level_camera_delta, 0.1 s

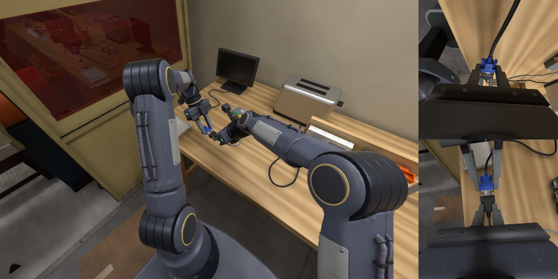R 34 549 489, -46 77 44, 69 0 72, 17. L -11 549 533, 38 86 -35, 68 0 73, 33. Camera 1503, 0 76 65, 100 0 0

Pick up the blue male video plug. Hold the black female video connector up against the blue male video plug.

R498500501500500500483 L506500493500500499467
